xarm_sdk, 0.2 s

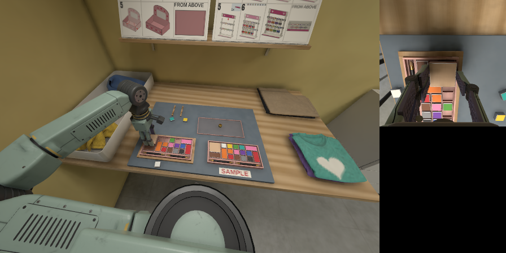R 556 237 856, 0 0 -100, 100 1 0, 51. Base. Camera 233 10 1344, 64 8 -76, 13 -99 0
arm.set_servo_cartesian([556.4, 237.2, 856.3, -180.0, 0.2, 90.5])
arm.set_gripper_position(364)
base.move(0.0, 0.0, 0.0)

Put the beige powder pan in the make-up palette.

arm.set_servo_cartesian([555.4, 237.1, 854.3, -180.0, 0.2, 90.5])
arm.set_gripper_position(299)
base.move(-0.2, 0.2, 0.0)
